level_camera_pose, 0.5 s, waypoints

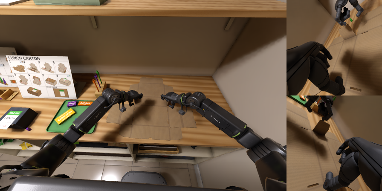R 144 547 392, -18 97 18, -70 -25 67, 30, tips 13 10 91, 13 69 91, 5 37 63, -8 34 55, -18 33 50. L -40 547 404, 20 97 16, -78 26 -57, 30, tips 13 -10 91, 13 -68 92, 5 -37 62, -8 -33 55, -18 -33 50. Base. Head 3 50. Camera 631, 0 77 64, 100 0 0
R536637348482597518430475567030t500500500i500500500m500500500r500500500l500500500 L490637351520597516422526443030t500500500i500500500m500500500r500500500l500500500 B500500500 E500500

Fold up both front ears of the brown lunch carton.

R556643311492599507428490569030t499500499m500500499r500499501l500499499 L466643317509599507420511441030t499500499i500500499r500500501l500500499
